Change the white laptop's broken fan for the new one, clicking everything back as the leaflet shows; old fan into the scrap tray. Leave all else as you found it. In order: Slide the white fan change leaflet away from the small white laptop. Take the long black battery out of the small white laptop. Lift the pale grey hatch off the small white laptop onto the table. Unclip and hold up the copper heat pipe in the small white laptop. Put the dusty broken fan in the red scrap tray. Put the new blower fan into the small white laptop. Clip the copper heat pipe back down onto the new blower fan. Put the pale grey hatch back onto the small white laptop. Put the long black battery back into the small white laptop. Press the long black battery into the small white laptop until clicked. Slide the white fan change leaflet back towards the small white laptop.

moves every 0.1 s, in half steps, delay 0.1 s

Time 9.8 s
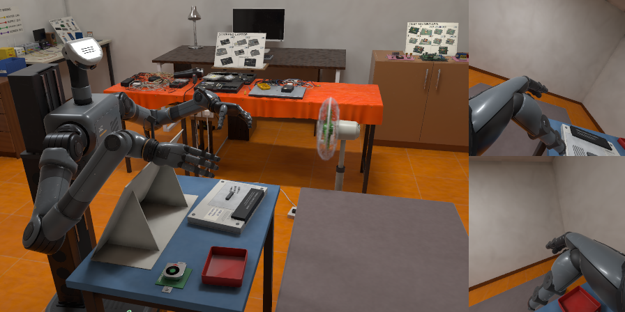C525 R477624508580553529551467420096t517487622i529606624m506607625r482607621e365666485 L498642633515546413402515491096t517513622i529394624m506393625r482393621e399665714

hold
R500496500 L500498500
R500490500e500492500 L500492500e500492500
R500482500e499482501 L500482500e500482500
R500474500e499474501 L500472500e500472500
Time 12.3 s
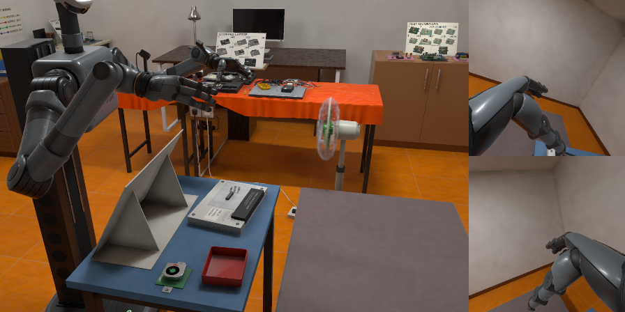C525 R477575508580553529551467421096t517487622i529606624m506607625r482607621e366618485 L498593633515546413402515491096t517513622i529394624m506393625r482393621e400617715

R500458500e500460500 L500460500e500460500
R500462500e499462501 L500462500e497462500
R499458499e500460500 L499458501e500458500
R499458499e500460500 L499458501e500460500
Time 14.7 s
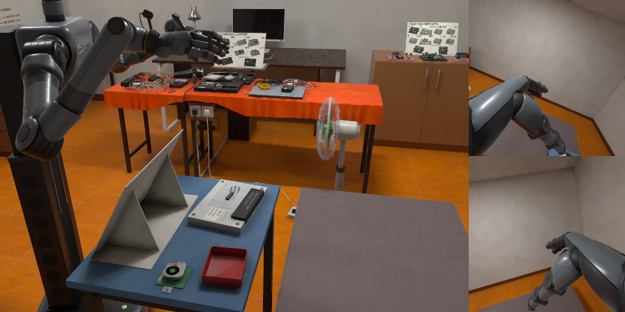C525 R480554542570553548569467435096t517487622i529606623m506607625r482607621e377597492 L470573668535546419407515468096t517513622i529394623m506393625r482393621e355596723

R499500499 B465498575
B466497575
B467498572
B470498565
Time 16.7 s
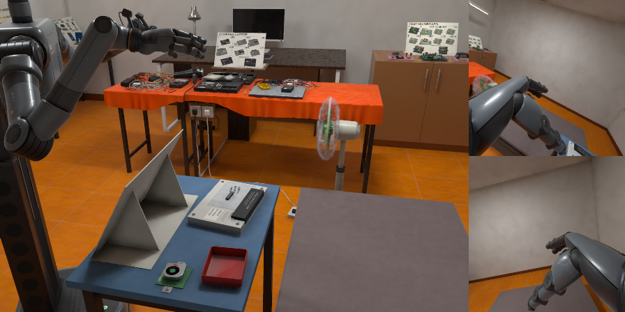C525 R464554546566553553574467441096t517487622i529606623m506607625r482607621e368597490 L445573671542546422409515461096t517513622i529394624m506393625r482393621e322596717

B507499423
B508499421
B508499421
B508499423
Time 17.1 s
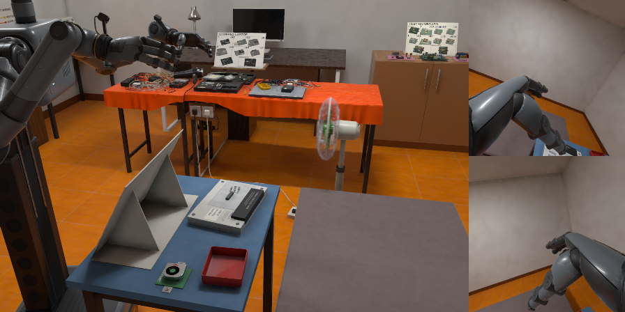C525 R449554508578553533555467423096t517487622i529606623m506607625r482607621e338597480 L464572633519546413402515486096t517513622i529394623m506393625r482393621e362596710

B507499426
B507499430
B506499436
B505499442
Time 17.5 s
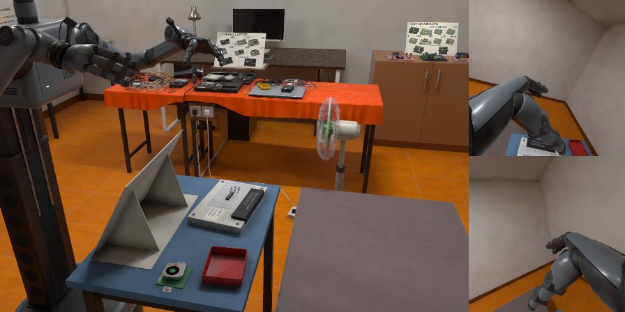C525 R430554482583553516537467413096t517487622i529606623m506607625r482607621e316597478 L472573601500546411401515508096t517513622i529394623m506393625r482393621e389596698

B505499449
B504499457
R501500501 L500500503 B503499466
B502499475
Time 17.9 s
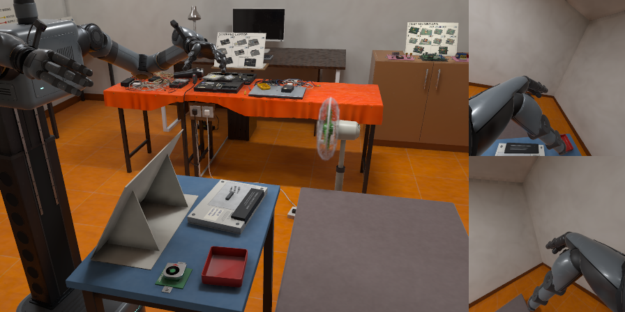C525 R416554469585553505526467409096t517487622i529606623m506607625r482607621e304597479 L473573582489546412403515520096t517513622i529394623m506393625r482393621e401596689

R500498503 B501499485
R502498504 L500500506
hold
hold
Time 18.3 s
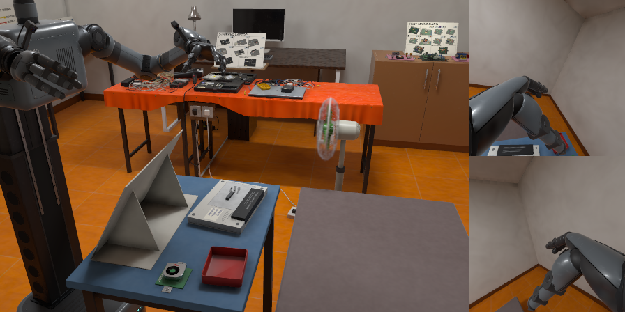C525 R412554466585553502523467408096t517487622i529606623m506607625r482607621e299597480 L472573577486546412404515523096t517513622i529394624m506393625r482393621e406596685

hold
hold
B500500500
L499498499499500501500
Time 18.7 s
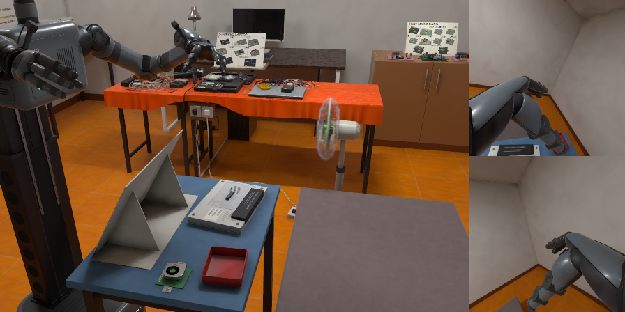C525 R413554466585553502523467408096t517487622i529606623m506607625r482607621e299597480 L473573577486546412404515523096t517513622i529394624m506393625r482393621e406596685

L497494500496500504500
L494484497488500510500e500496503
L491474495479500516500e500492506
L490464493473500526500e499492507
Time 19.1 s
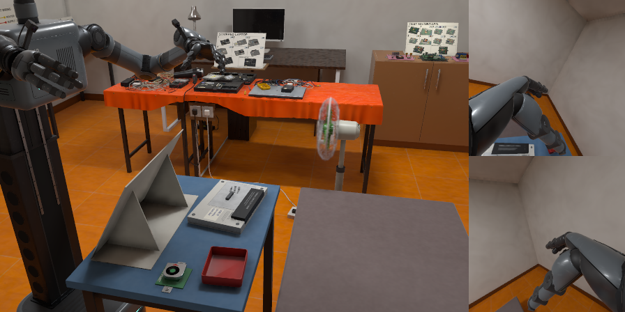C525 R413554466585553502523467408096t517487622i529606623m506607625r482607621e299597480 L471569576483537409403510522096t517513622i529394623m506393625r482393621e406595686

L488454495464500535500e499490507
L491444497458498543500e499490510
L496438504451498550500e499488510
L502432510445500559500e498486511
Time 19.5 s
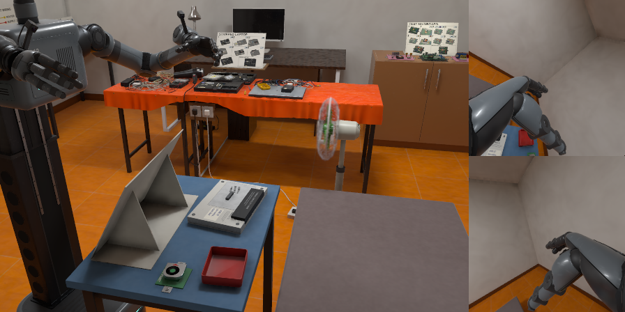C525 R412554466585553502523467408096t517487622i529606623m506607625r482607621e299597480 L469558575478507403403489521096t517513622i529394624m506393625r482393621e406593687

L512430517440500570500e499482513
L525432526435498579500e499484513
L542438540431496586500e496484513
L558450552427496593500e496480513
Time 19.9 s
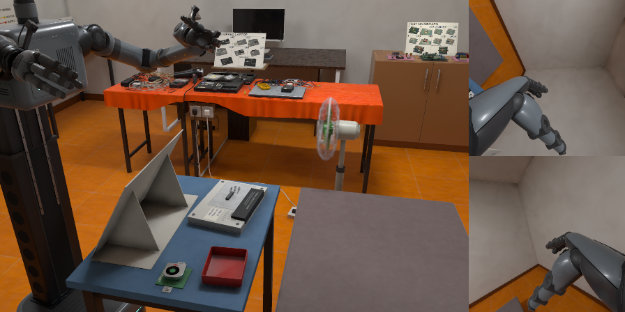C525 R413554466585553502523467408096t517487622i529606623m506607625r482607621e299597480 L476539582496447415425446538096t517513622i529394624m506393625r482393621e405588691

L573468560424494599500e496476516
L583490566422492605500
L590516570418490609500
L590544573416488610500
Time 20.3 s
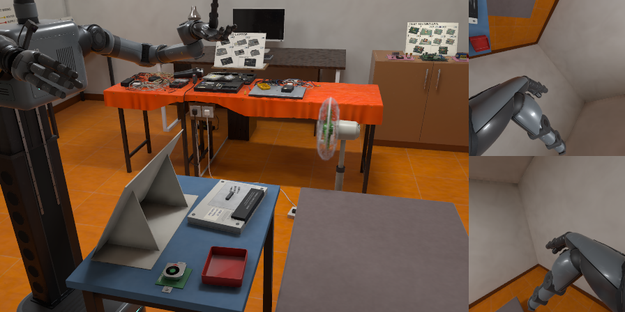C525 R412554466585553502523467408096t517487622i529606623m506607625r482607621e299597480 L496536597554428457472436572096t517513622i529394623m506393625r482393621e405583694

L583570572418484612500
L572594570418478612500
L555612565419472610500
L536626558422468607500
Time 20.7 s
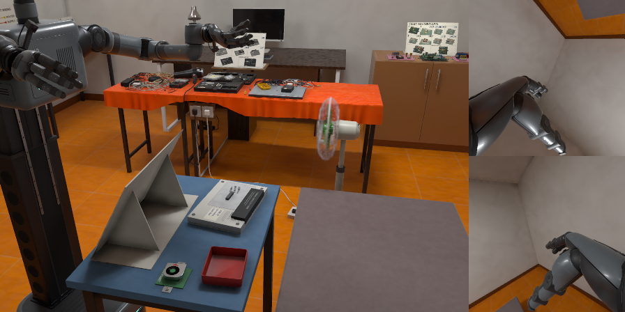C525 R413554466585553502523467408096t517487622i529606623m506607625r482607621e299597480 L512554612597474496496473596096t517513622i529394623m506393625r482393621e404578697

L516632553426462603500e495474512
L500620552431456594500e499466510
L489594553435450584500e496470510
L479572549439446574500e499470507
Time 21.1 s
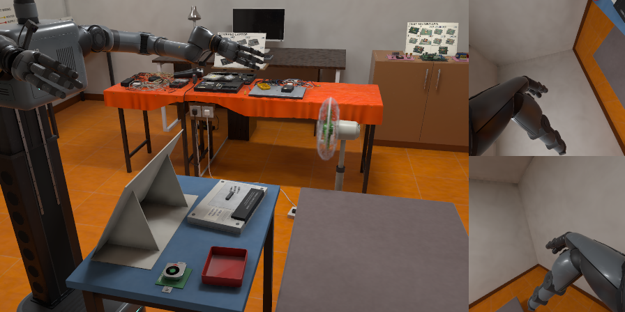C525 R413554466585553502523467408096t517487622i529606623m506607625r482607621e299597480 L514586627579559520463519591096t517513622i529394623m506393625r482393621e403571699

L472560539444448568500e500470506
L466554531453450563500e497476506
L464546524459452555500e499478504
L467538518466456548500e500478503
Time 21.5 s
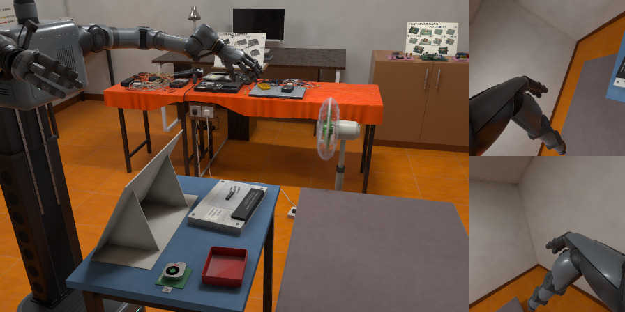C525 R413554466585553502523467408096t517487622i529606623m506607625r482607621e299597480 L505600634534593514422520560096t517513622i529394623m506393625r482393621e402566701

L468530514473462541500e501480501
L471522511480466533500e497486503
L473518508485472527500e499492501
L482512505489480520500e499492501
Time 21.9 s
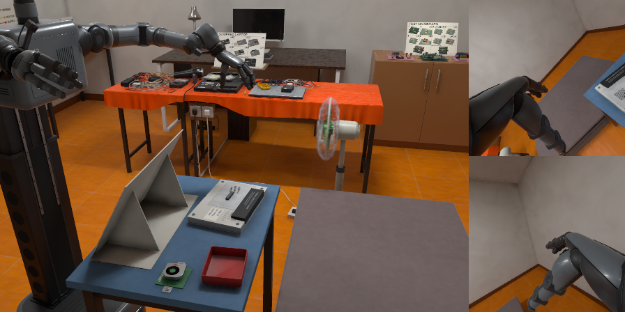C525 R413554466585553502523467408096t517487622i529606623m506607625r482607621e299596480 L498606636506600503406504535096t517513622i529394623m506393625r482393621e402563701

L489506503493488513500e499494501
L494502500e499494501
hold
L500500500
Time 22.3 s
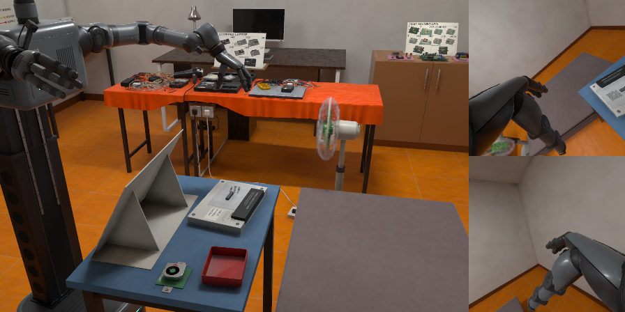C525 R413554466585553502523467408096t517487622i529606623m506607625r482607621e299597480 L496607636500600500404500530096t517513622i529394623m506393625r482393621e402562701

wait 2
Lm500501500
Lm500515500r501508501
Lm500547486r503537497
Li500501500m500555466r505562472
Lm500543454r504555452
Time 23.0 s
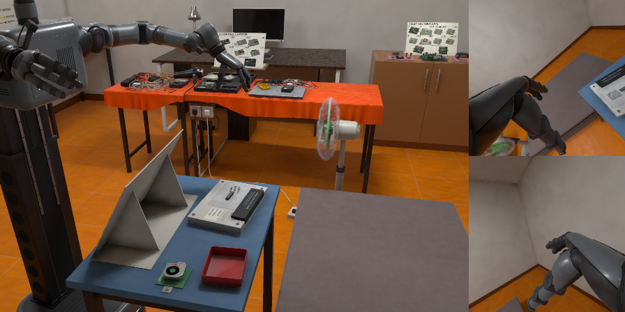C525 R413554466585553502523467408096t517487622i529606623m506607625r482607621e299597480 L496607636500600500405500530093t517513622i529394623m506412623r483406622e402562701

Lm500519464r502529454
Lr500507474
Lm500502494
Lr500500495
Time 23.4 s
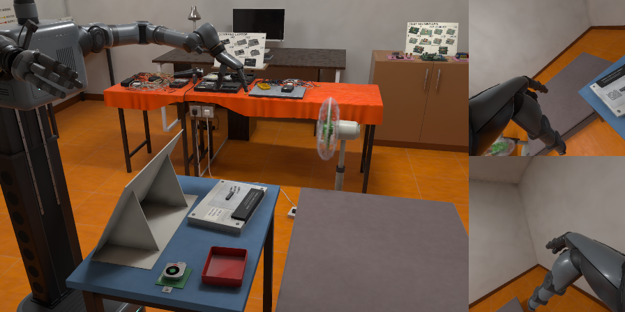C525 R413554466585553502523467408096t517487622i529606623m506607625r482607621e299597480 L496607636500600500405500530071t517513622i529395624m506456577r487460572e402562701

Lr500499496
R503498506501498499500
R509496514505494494500e500498500
R516494521510490490500e500496500
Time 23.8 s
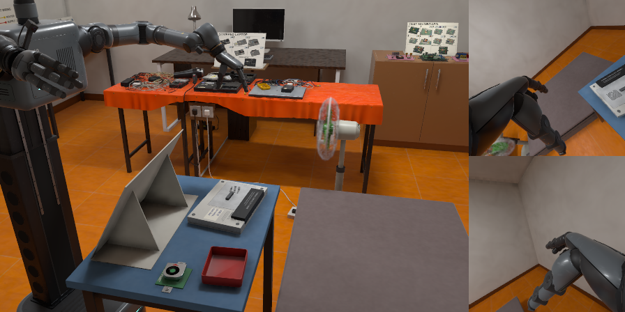C525 R413554467585552504524468408096t517487622i529606623m506607625r482607621e300597479 L496607636500600500405500530071t517513622i529395624m506456575r487460567e402562701

R521492528514486488500e501498499
R523488537518482484500e503498497
R526484546522480479500e503498497
R529480551529476478500e507496496
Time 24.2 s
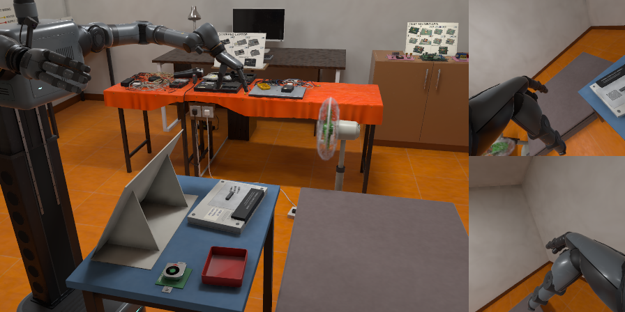C525 R418551474589541519531476408096t517487622i529606623m506607625r482607621e300596479 L496607636500600500405500530071t517513622i529395624m506456575r487459567e402562701

R527474556534472475500e507496496
R525468559540470472500e504496496
R521462560547468470500e507494496
R516456556556468470500e507494496
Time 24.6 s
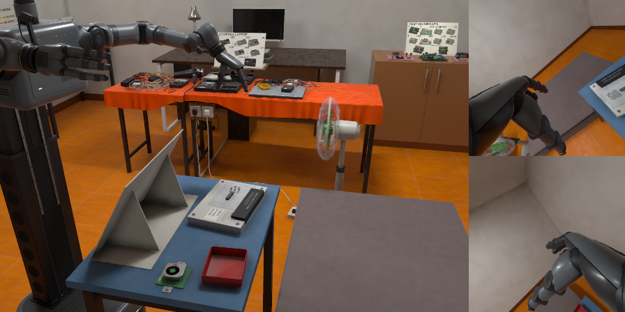C525 R423545486589519542544490411096t517487622i529606623m506607625r482607621e301595478 L496607637500600500405500530071t517513622i529395624m506456575r487459567e402562701

R510450548563468468500e507494496
R505444535571466468500e508494494
R501440520578466466500e510496495
R493436502585468464500e513502498
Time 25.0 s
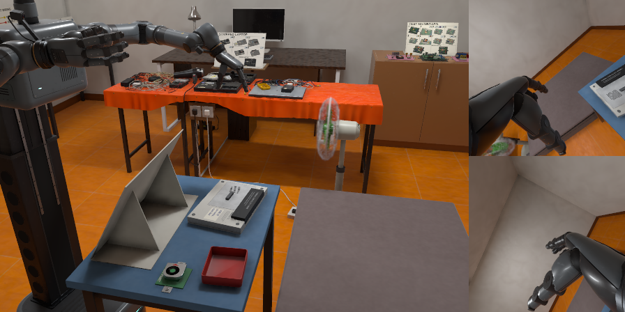C525 R426533497575474561566516426096t517487622i529606623m506607625r482607621e303593477 L496607637500600500405500530071t517513622i529395624m506456575r487459567e402562701

R487436485592468463500e516510501
R480438465599468458500e523518508
R474444449605468455500e530530515
R471458432612468454500e539538520
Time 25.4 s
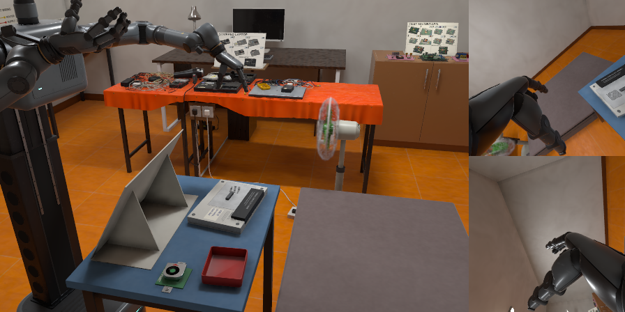C525 R421515492541414531590532470096t517487622i529606623m506607625r482607621e309597478 L496606636500600500405500530071t517513622i529395624m506456575r487459567e402561701

R473480420617468451500e548544525
R481512412619470452500e551544531
R494544410622472455500e555542535
R509578420622474458500e558540538
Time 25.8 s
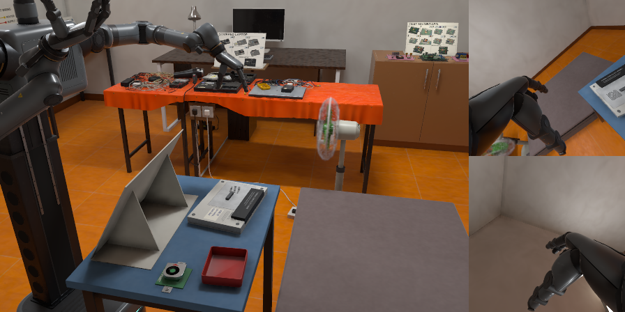C525 R416512474512408464599509508096t517487622i529606623m506607625r482607621e316603482 L496607636500600500405500530071t517513622i529395624m506456575r487459567e402562701

R528610441623476465500e558536540
R549636471626476470500e562528539
R577648514628472477500e568516533
R601642559620464486500e569500520
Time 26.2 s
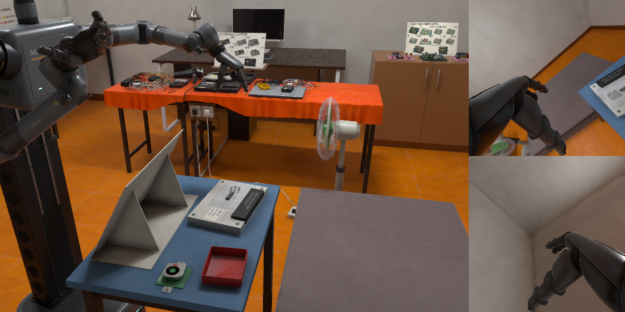C525 R421536458506472404594468515096t517487622i529606623m506607625r482607621e329611490 L496606636500600500405500530071t517513622i529395624m506456575r487459567e402562701

R609616591603462495500e564482505
R603592607589462501500e558470491
R587578614579466506500e550464484
R568574615573472513500e545462484
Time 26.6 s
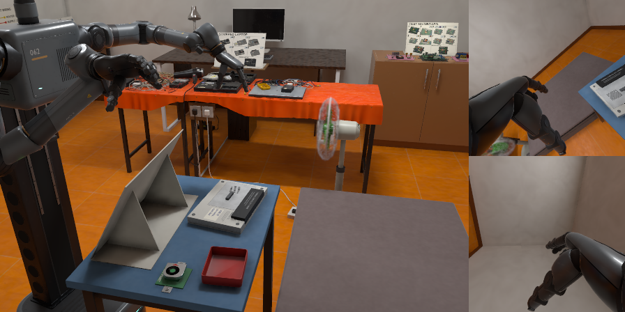C525 R447568479533553422588454506096t517487622i529606623m506607625r482607621e345606490 L496607637500600500405500530071t517513622i529395624m506456575r487459567e402562701

R551570616567478519500e542458484
R534568611562486525500e539458487
R518566604555492529500e536460487
R503560596549496532500e532460489
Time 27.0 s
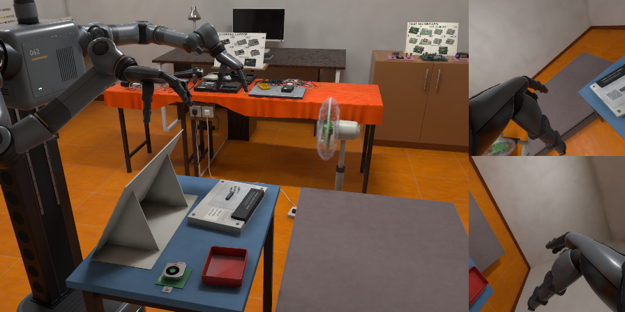C525 R457585505529587460595468498096t517487622i529606623m506607625r482607621e354597487 L496606637500600500405500530071t517513622i529395624m506456575r487459567e402562701

R492556585542500534500e529462492
R483550574537504534500e527462492
R477546563531508534500e524464492
R472538553524510533500e521466495
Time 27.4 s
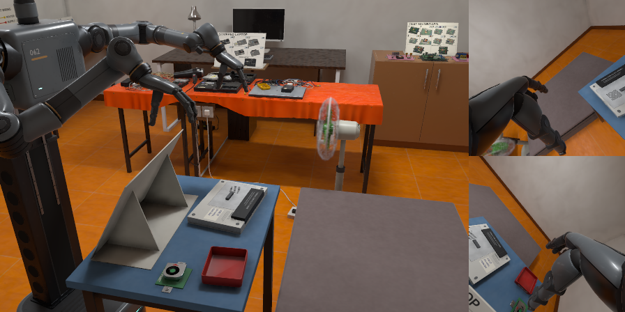C525 R454597523508599486599491491096t517487622i529606623m506607625r482607621e358591486 L496607637500600500405500530071t517513622i529395624m506456575r487459567e402562701

R470534546520510532500e520470496
R470530538515510531500e517472497
R471524528511510527500e514474497
R474518522508510524500e511478497
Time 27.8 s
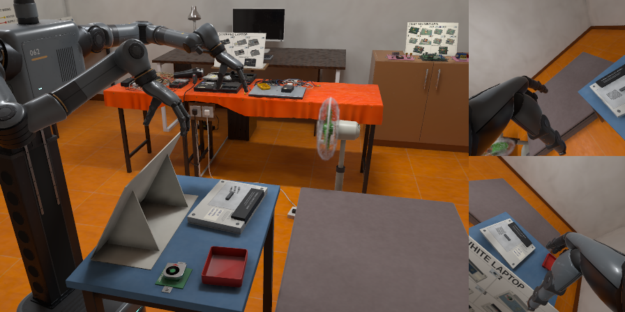C525 R447605534483598501597517484096t517487622i529606623m506607625r482607621e363584485 L496607637500600500405500530071t517513622i529395624m506456575r487459567e402562701

R475516518506510520500e510482498
R479510513505508515500e507484498
R483508509503506514500e506488500
R489504506502504510500e504494501
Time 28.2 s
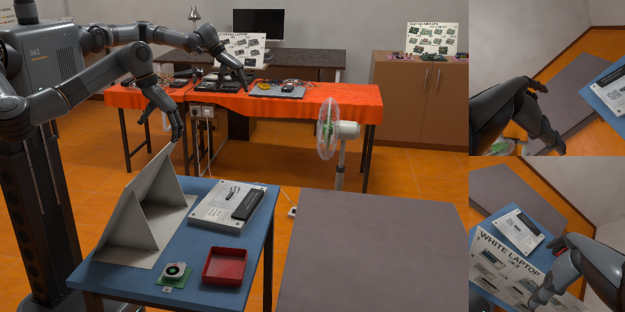C525 R441609538468594508592533478096t517487622i529606623m506607625r482607621e365580484 L496606637500600500405500530071t517513622i529395624m506456575r487459567e402562701

R494502503502502504500e503496500
R499502501e501496499
hold
hold
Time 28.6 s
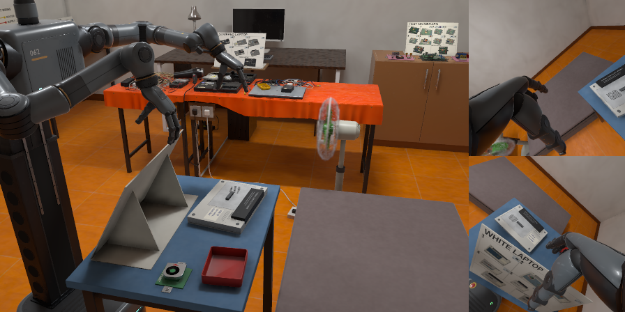C525 R439609539464593509590537477096t517487622i529606623m506607625r482607621e365579484 L496607637500600500405500530071t517513622i529395624m506456575r487459567e402562701

hold
Rr500499500
Rr502480501
Rr504448488
Rr505437459
Rr503457448
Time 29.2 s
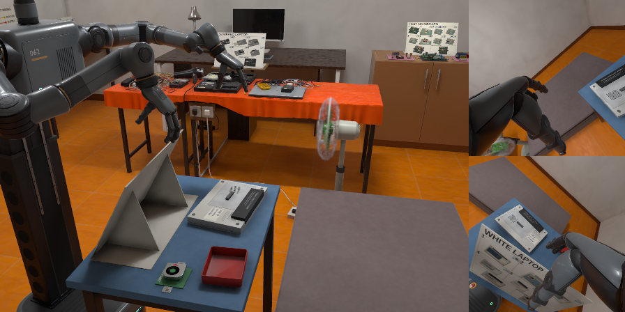C525 R439609539464593509590537477096t517487622i529606623m506607625r484584621e365579484 L496607637500600500405500530071t517513622i529395624m506456575r487459567e402562701

Rr501484459
hold
Rr500500494
R500504497t500502501i500498501m500497500
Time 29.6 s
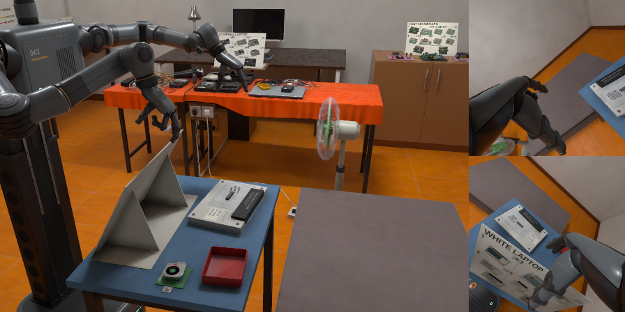C525 R439609539464593509590537477096t517487622i529606623m506607625r487540568e365579484 L496607637500600500405500530071t517513622i529395624m506456575r487459567e402562701

R509522484t500505501i500496501m500495500
R516544471m500495500
R507566469t500504501i499495500m500495500
R496578475t500507501i499494500m500495500
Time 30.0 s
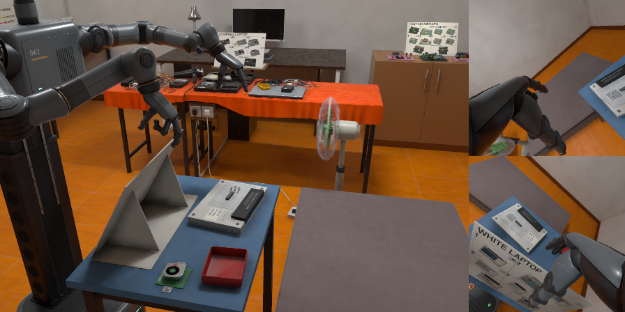C525 R442616535464593510590537477094t517492623i529602625m506602625r487540567e363581484 L496607637500600500405500530071t517513622i529395624m506456575r487459567e402562701

R487566488t500507501m500495500
R482542499i499494500m500495500
R486520503t500504500i499494500m500495500
Rt500503500i499494500m500495500 L499500501
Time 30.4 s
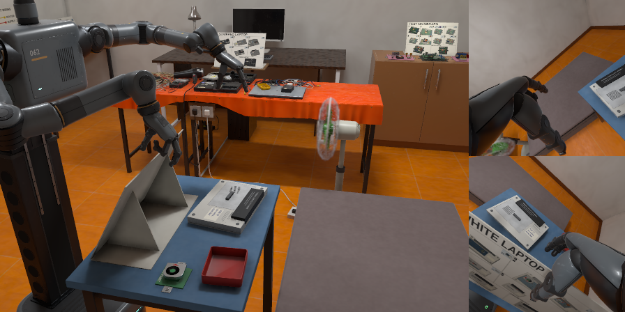C525 R439628533464593510590537477081t517498624i528595625m506597625r487540567e359585483 L496607636500600500405500530071t517513622i529395624m506456575r487459567e402562701

Rt500503500i499494500m500495500
R501500499499500501500t499503500i499494500m500495500
Rt499503500i499494500m500495500
Rt500503500i499495500m500495500
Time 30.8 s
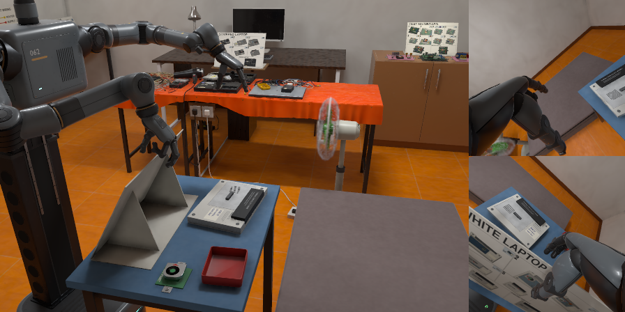C525 R439629533463593509590538477069t517502624i527586625m506590624r487540567e359586483 L496607637500600500405500530071t517513622i529395624m506456575r487459567e402562701

Rt500503500i499495500m500495500
Rt500503500i500495500m500495500
Rt500503500i500495500m500495500
Rt500503500i500495500m500495500
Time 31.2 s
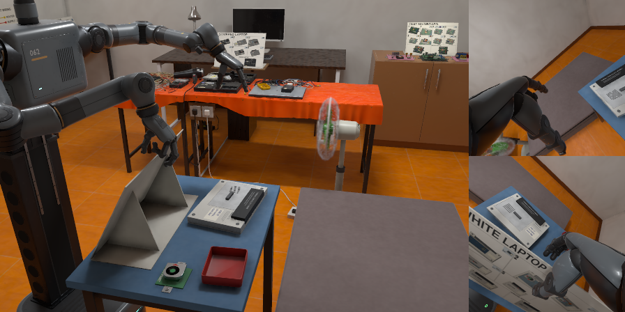C525 R439629533463593509590538477060t517506624i527580625m506584625r487540567e359586483 L496607637500600500405500530071t517513622i529395624m506456575r487459567e402562701

Rt500503500i500495500m500495500
Rt500503500i500495500m500495500
Rt500503500i500495500m500495500
Rt500504500i500495500m500495500
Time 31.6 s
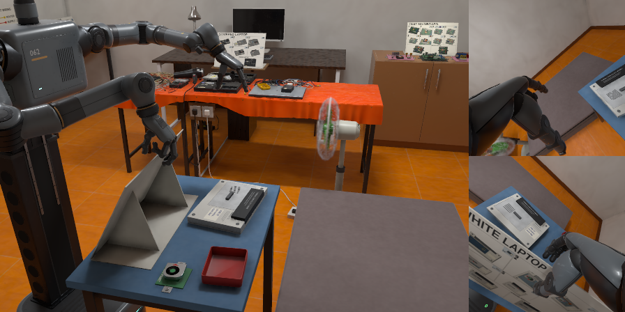C525 R439629533463593509590538477051t517509624i526574625m506578625r487540567e359586483 L496607637500600500405500530071t517513622i529395624m506456575r487459567e402562701

Rt500504500i500495500m500495500
Rt500504500i500495500m500495500
Rt500505500i500495500m500495500
Rt500505500i500495500m500495500
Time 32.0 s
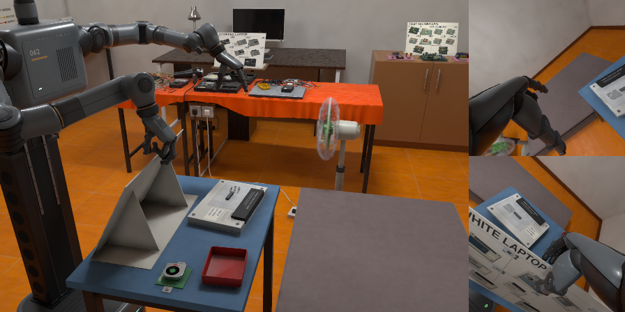C525 R439629533463593509590538477040t517513624i525568625m506572625r487540567e359586483 L496607637500600500405500530071t517513622i529395624m506456575r487459567e402562701

Rt500506500i500495500m500495500
Rt500506500i500495500m500495500
Rt500506500i500495500m500495500
Rt500507500i500495500m500495500
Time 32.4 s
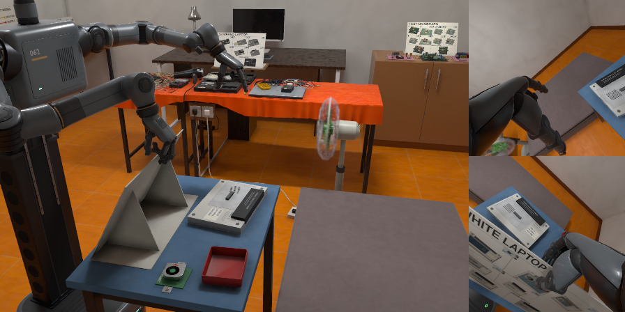C525 R439629533463593509590538477027t517520624i525562625m506565625r487540567e359586483 L496607637500600500405500530071t517513622i529395624m506456575r487459567e402562701

Rt500507500i500495500m500495500
Rt500507500i500495500m500495500
Rt500507500i499495500m500495500
Rt500507500i499494500m500495500
